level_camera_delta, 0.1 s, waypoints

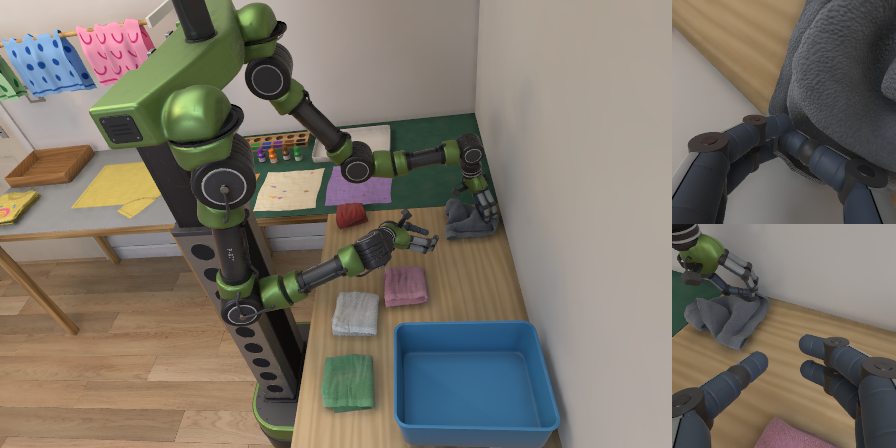R 108 896 901, 80 50 33, 40 -3 -92, 25, tips 0 -21 145, 12 20 147, -12 20 147. L 323 1013 1076, 27 77 -58, -17 63 76, 0, tips 0 5 142, 12 -3 144, -12 -7 145. Base. Camera 1062, -11 66 74, 99 17 0

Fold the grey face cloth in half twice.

R500500500500500500501t500499500i500500500m500500501 L495481500494491500500t500491496i500505498m500510496 B499500500
